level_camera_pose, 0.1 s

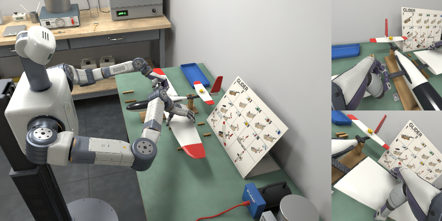R 68 907 1060, 7 100 3, 96 -8 28, 96, tips 16 -22 118, 21 112 119, 4 107 125, -13 109 121, -29 104 102. L -23 913 1314, 16 77 -62, -97 0 -25, 0, tips 17 -40 106, 20 -51 108, 7 -45 62, -10 -43 56, -22 -42 51. Base. Camera 1000, 0 62 78, 100 1 0
R517727515507600503596492528096t500500500i500500500m500500500r500500500l500500500 L494728578516577438403500475000t500500500i500500500m500500500r500500500l500500500 B500500500

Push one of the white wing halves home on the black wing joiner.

R517727516507600503595492529096t498506501i500497501m501491501r500495502 Lt502491495i501509494m500501501
